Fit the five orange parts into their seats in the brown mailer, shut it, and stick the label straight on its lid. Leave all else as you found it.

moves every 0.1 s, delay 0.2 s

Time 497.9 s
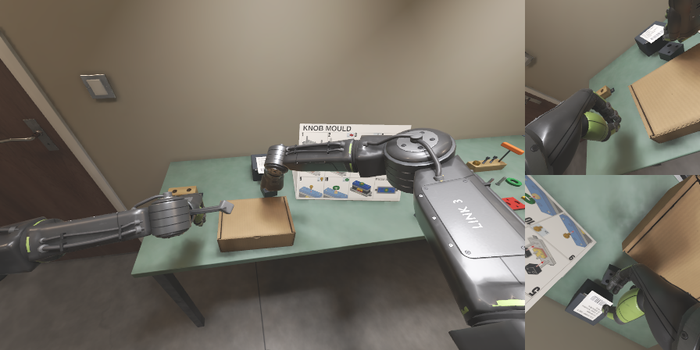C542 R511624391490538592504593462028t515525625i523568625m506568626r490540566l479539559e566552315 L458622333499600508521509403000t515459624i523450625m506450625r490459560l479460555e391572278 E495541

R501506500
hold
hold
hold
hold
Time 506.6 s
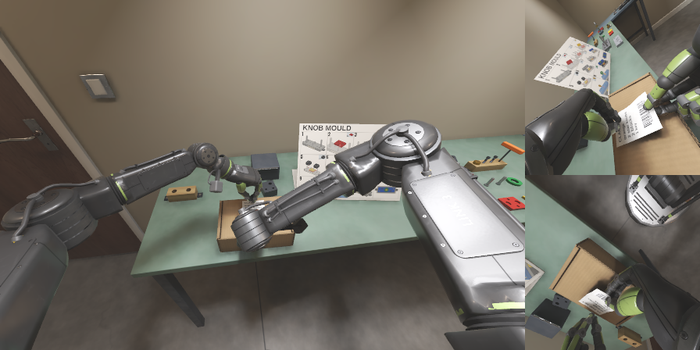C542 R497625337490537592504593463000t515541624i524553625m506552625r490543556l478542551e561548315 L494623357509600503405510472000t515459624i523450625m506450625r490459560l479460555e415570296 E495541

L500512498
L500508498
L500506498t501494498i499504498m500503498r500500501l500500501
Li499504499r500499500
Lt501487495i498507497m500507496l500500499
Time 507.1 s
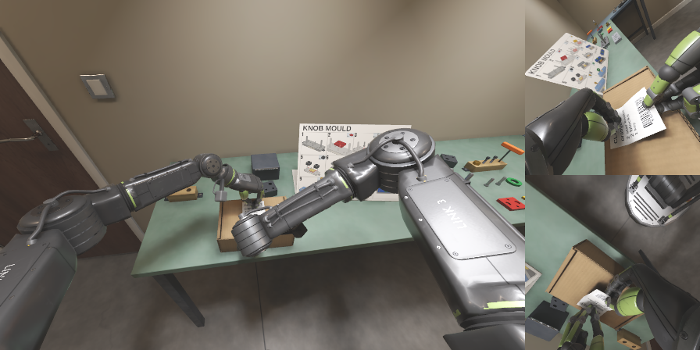C542 R497627336490537592504593463000t515541624i523553625m506552625r490543556l478542551e561551315 L495630357510599503405510472000t515459624i523450625m506450625r490459560l479460555e417574296 E495541

Lt502481492i497510495m499509495r500499498l500500498
Lr500499497l500499498
Li498509496l501499498
R501499499t499506498i500499499m500496498 Lt502483492m499507496r500499497l500499498
Rt500502500i500499500m500499500 Li498509496
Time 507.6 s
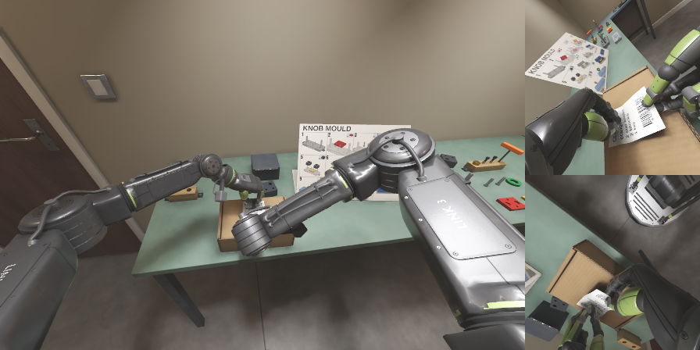C542 R498627336490537592504593463000t515541624i523553625m506552625r490543556l478542551e561552316 L495631358510599504405510471000t515457623i523450625m506452624r490458559l478459553e417574297 E495541

R501498499t500499500i500501500m500501500
R501497499t500497500i500503500m500503500 Lt502484493
R501497499t500495500i500505500m500505500
R501497499t500484500i502518500m500519499r500498504l500499502 Li497509496m500508496
R501497499i500516501m499520499l500498505
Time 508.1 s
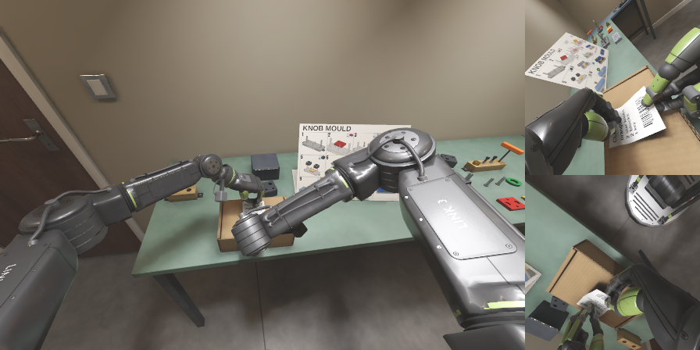C542 R497627336490537592504593463000t515540624i524554625m506553626r490543556l478542551e561551316 L495631358510599504405511471000t515455622i524451625m505452624r490457556l478458551e417574296 E495541

Ri500509501m499520499r500498507l500499504
R501501496i499501500m499517499r500500504
R500502496m500517500r500500502l500500502
R499502496r500500502
Rm500514502
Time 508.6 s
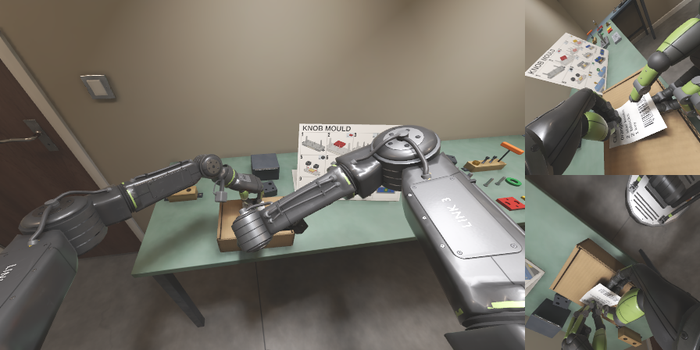C542 R498625337490537592504593463030t515524624i524570626m506567623r490541562l478540556e562550316 L495631358510599504405511472000t515455622i524451625m505452624r490457556l478458551e417574297 E495541

R499502494r500500502l501500502
R500502489m500513503r500500502
R501502484
R501502481m500512503l500499501
R502502481 Lt502484493
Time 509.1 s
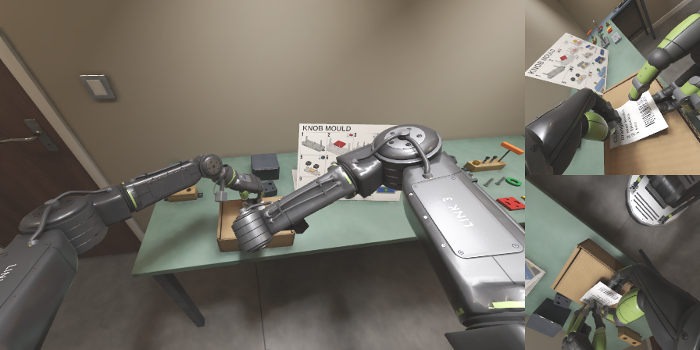C542 R498624336490537592504593463033t515523624i524571625m506571624r490541565l479540558e562550315 L495631357510599503405511472000t515455622i524451625m505452624r490457556l478458551e417574297 E495541

R501501483m500509502
R501499486m500501501
R501499491m500496500
Rm500491499
Rm500491498
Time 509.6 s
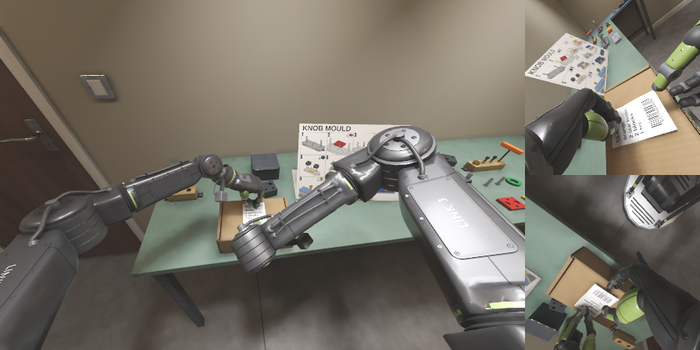C542 R499625328490537592504593463037t515523624i524570625m506582627r490541566l478539559e560550316 L496631358510599503405511472000t515455622i524451625m505452624r490457556l478458551e417574297 E495541

Rm500493499
hold
hold
R500500500
R499500500
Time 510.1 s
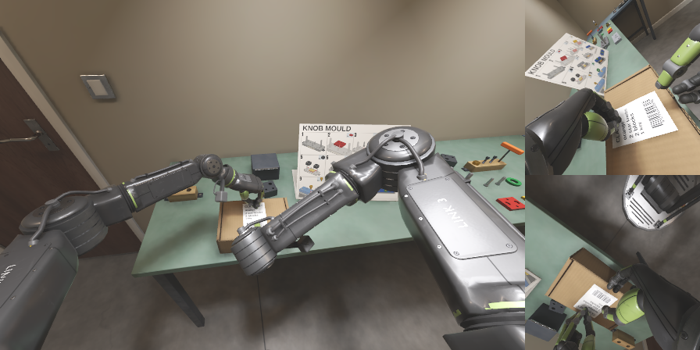C542 R499625327490537592504593463032t515523624i524570625m506571625r490541566l478539559e560551316 L496631358510599503405511472000t515455622i524451625m505452624r490457556l478458551e417574297 E495541

hold
hold
hold
R508506496t500504500i500496500m500495500
R515514492
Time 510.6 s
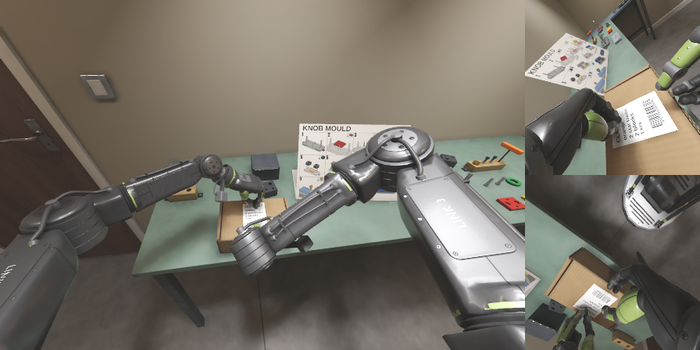C542 R498625327490537592504593463032t515523624i524570625m506570625r490541566l478539559e560551316 L496631357510599503405511472000t515455622i524451625m505452624r490457556l478458551e417574297 E495541

R518518493t500504500i500496500m500495500
R518519496t500504500i500496500m500495500 L499504497
R515519500t500504500i500496500m500495500 L499503486
R512517503t500504500i500496500m500495500 L499503474
R506510502t500504500i500496500m500495500 L500503466
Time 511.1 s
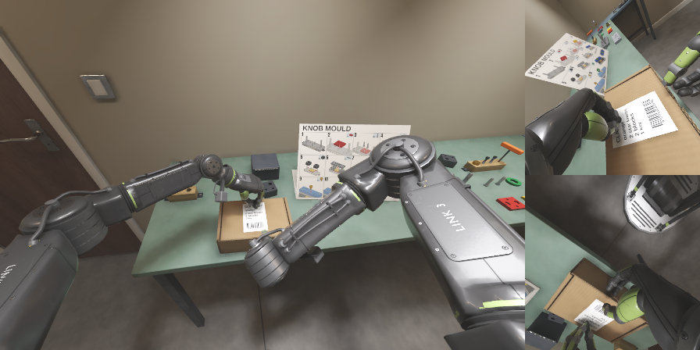C542 R505632325490537592504593463021t515528624i524565625m506564625r490541566l478539559e564555316 L496631357510599504405511472000t515455622i524450625m505452624r490457556l478458551e417574297 E495541

Rt501500500i500496500m500495500 L502503463e482494492
Rt501502499i500496500m500494499 L503503462
Rt501502499i500495500m500494500 L504502466
Ri500495500m500495500 L504498481
Ri500495500 L504493498
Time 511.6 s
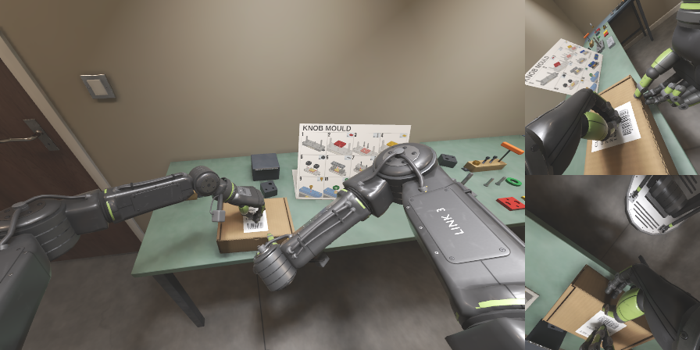C542 R508637326490537592504593463015t514527625i524559625m506556625r490541566l478539559e567558315 L497631341510599504405511472000t515455622i524451625m505452624r490457556l478458551e408572292 E495541

Ri500495500 L504491522
Rt501506499i499499499m500499499 L505493540
Rt501510498i499499499m500497498r500500498l501501498 L507498548
Rt501511498i499499499m500497498r500500497 L508502545
R501500499l501501497 L505505527
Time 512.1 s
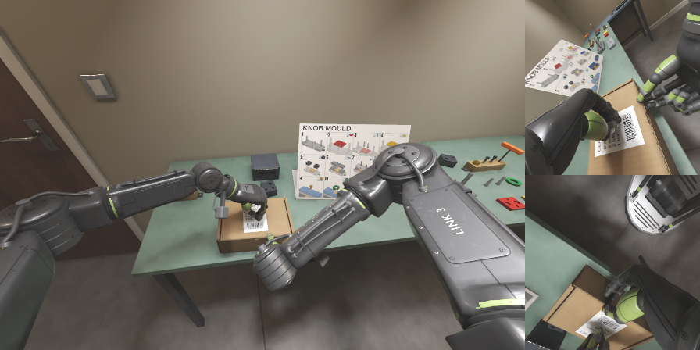C542 R508637326490537592504593463009t514527625i524552625m506551625r490541566l478539559e567558315 L499629346510599503405510472000t515455622i524450625m505452624r490457556l478458551e412572295 E495541

Rr500500497 L502506506e508503502
Rr500500497l500500498 L501504486t501491497i498506498m501504498r500499498l500499498e493498498
Rr500500497l500500498 L502502472t501493498i498505498m501503498e483497494
Rt502508498i500501500r500500497l500500498 L503503465t502486494i497509496m500507496r500500499l501500500e481497493
Rl500501498 L503503464t502483492i497510495m499509495r500500501e482496493
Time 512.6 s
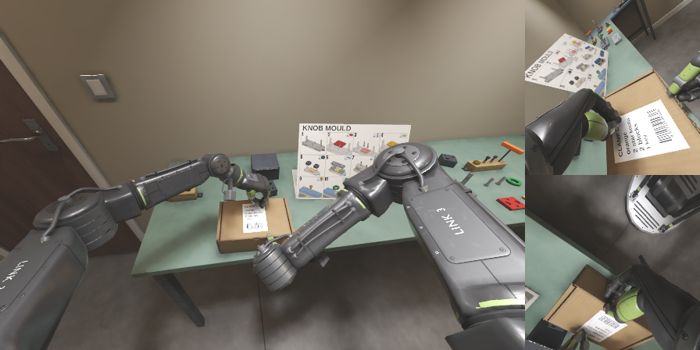C542 R508637325490537592504593464005t514529624i523551624m506548623r490541562l479540556e567558315 L501631357510599503405510472000t515455623i524450625m505452624r490457556l478458551e420574298 E495541

Rr500501498l500501498 L503503463t502483493i497510496e484495494
L503502465t502484493
Rr499501499 L499498478
L493493496
L484491520
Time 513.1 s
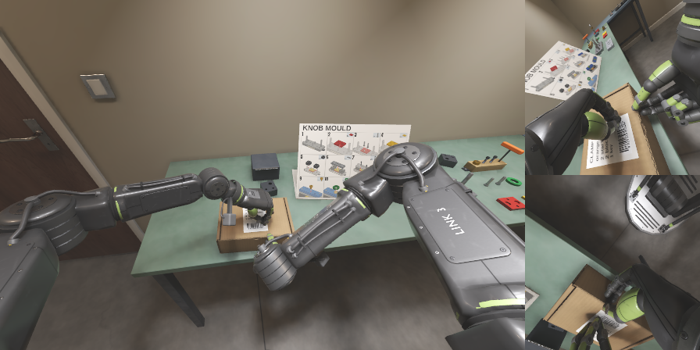C542 R508636326490537592504593464006t514529624i523552624m506548623r490541558l478541553e567558315 L503631339510599504405511472000t516455623i523449625m507451624r490456556l478458551e411571295 E495541

L478493538
L473498543
L472502540
L482506524
L495507505
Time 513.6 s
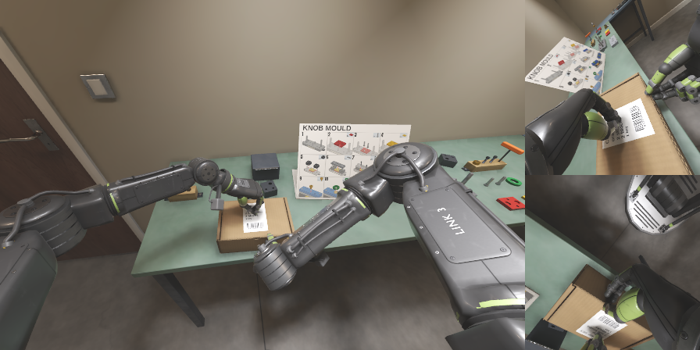C542 R508636326490537592504593464006t514529624i523552624m506548623r490542558l478541552e567558315 L493628351510599503405510472000t516455623i523449626m507452624r490456556l478458551e411572294 E495541

L502505486t501491497i499507497m499504498r499499498l500499499e493497497
L503503472t500493497
L504503465t501486494i498510496m499507496r500501500l500501500
L504503463t502484492m499508495l500501501
L504503462i496510496
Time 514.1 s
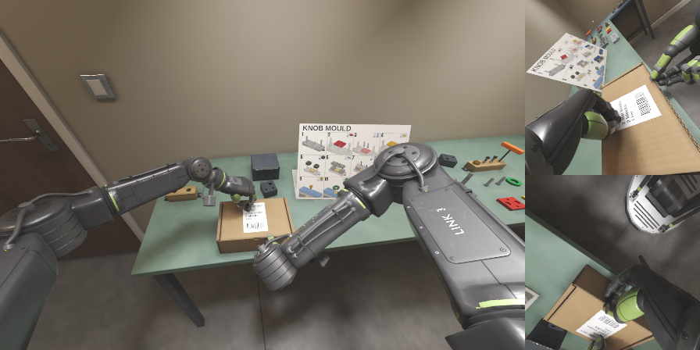C542 R508637326490537592504593464006t514529624i523552624m506548623r490542558l478541552e567558315 L489631352510599504405511472000t516455623i524450625m506451625r490456555l478457550e409573293 E495541

R502499499 L504501465t501484493
R507492499 L502491477
R513482498 L500479490t501485494i498510496e494485499
R519473497t501505499i500499500m500499500 L494470496t500501500i501496501m500494501r500501502l501500501
R521468498m500500501 L486467496t498533505i502468504m501467506r500502507l501502505
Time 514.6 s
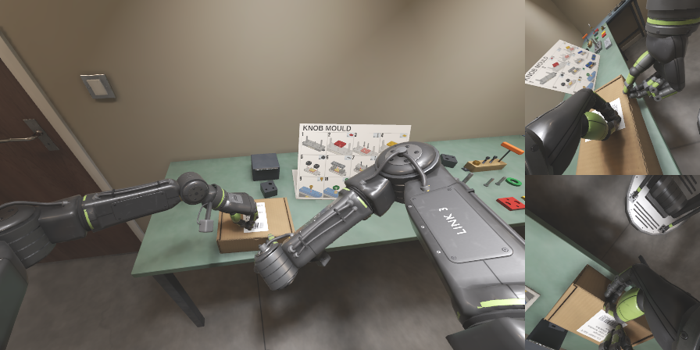C542 R510635325490537592504593463001t515533623i523552624m506548623r490542558l478541552e569557315 L491630335510599503405511472000t516455623i523449626m507452624r490457556l478458551e401570288 E495541

R518464503t500490503i502512503m501513504r500500502l501500502 L475467496t499552502i501451500m502450503r500502506l501502507
R514462510t499467504i502537504m502533506r500500504l500499502 L467467496t499551498i500460498m499457500r500501507l501502506
R510462520t500457501i501545502m500551502r500499503l501498505 L462467496i498474495m498472496r500501505l500501504
R507464527t500463497i499539497r501497504l500500503 L462468497r500500502l500500502
R507467533i499522495m498526495r500498504l500500503 L463468497r500500501l500500501
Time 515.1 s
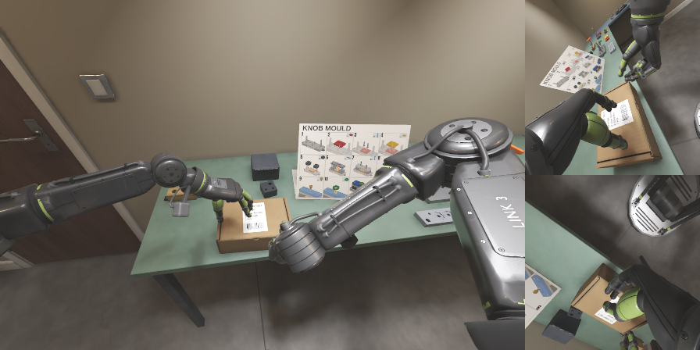C542 R519618327490537592504593463024t515525626i525566628m507562628r490541560l479541554e582543311 L480613334510599503405510472078t515500626i525407628m509406628r490460563l479460557e392562282 E495541

R508472536m499511497r500499503l500500502e512483489 L464469496e484487481
R508476539i500503499e509486491 L469473497
R508479540r500501501 L477480497
R508480536r500501501l500500501 L488489498
R507482529
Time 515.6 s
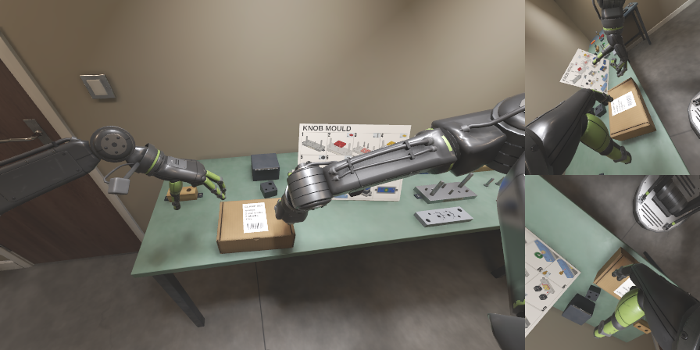C542 R523602346490537592504593463096t515488623i524606624m506606625r490539565l478540558e591532304 L461597333510599504405511472096t515512623i524395624m507394626r490460566l478461559e383556271 E495541

R505489516l501499501
hold
R501498499
hold
hold
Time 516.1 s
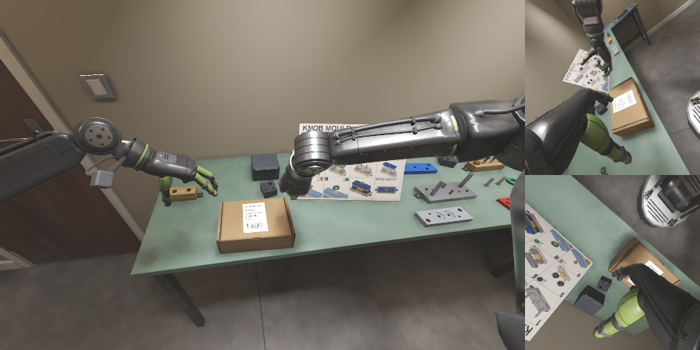C542 R525595359490537592504593463096t515488623i524606624m506606625r490540566l479539560e593530302 L457594332510599503405510472096t515512623i524395624m507394626r490460566l478461559e382555269 E495541

hold
hold
hold
hold
hold
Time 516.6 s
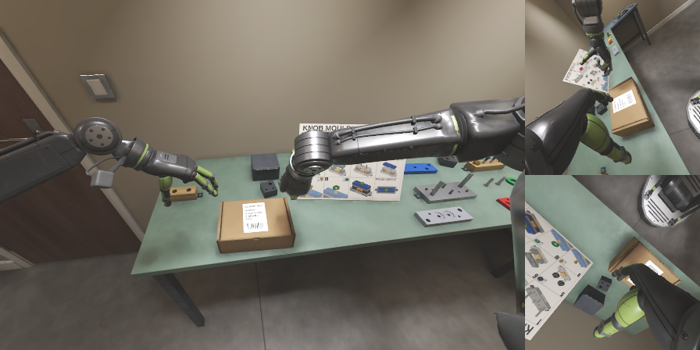C542 R525595359490537592504593463096t515488623i524606624m506606625r490540566l479539560e593530303 L457594332510599503405510472096t515512623i524395624m507394626r490460566l478461559e382555269 E495541

hold
hold
hold
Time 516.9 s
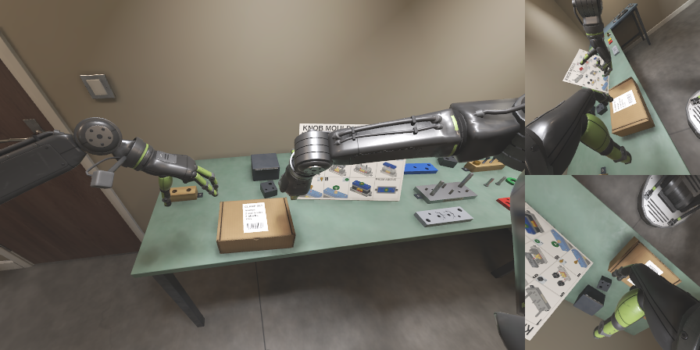C542 R525595359490537592504593463096t515488623i524606624m506606625r490540566l479539560e593530303 L457594332510599503405510472096t515512623i524395624m507394626r490460566l478461559e382555269 E495541

hold
hold
hold
hold
hold
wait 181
done
